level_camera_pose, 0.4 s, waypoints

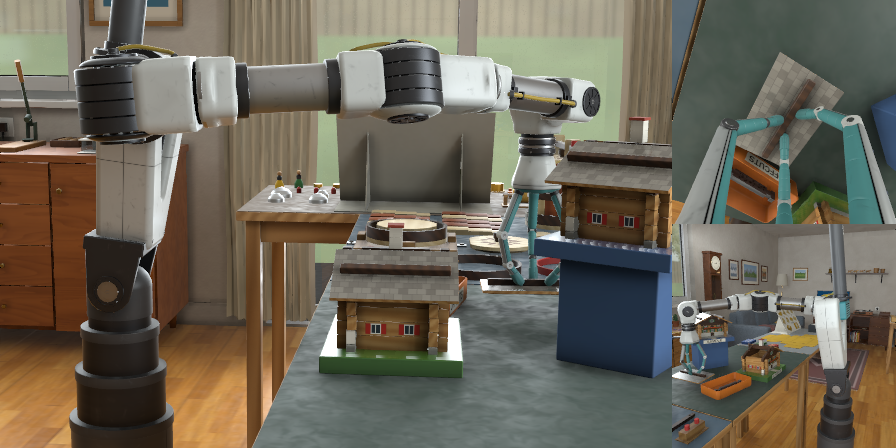R 329 369 1719, 1 100 -3, -10 -3 -100, 27, tips 0 -7 199, 23 14 199, -22 14 199. Base. Camera 425, 0 16 99, 100 -1 0
R582592680501600497490497400027t500500500i500500500m500500500 B500500500

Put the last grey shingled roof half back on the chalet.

R549575655498596471491471405012t500508497i498494499m503494499
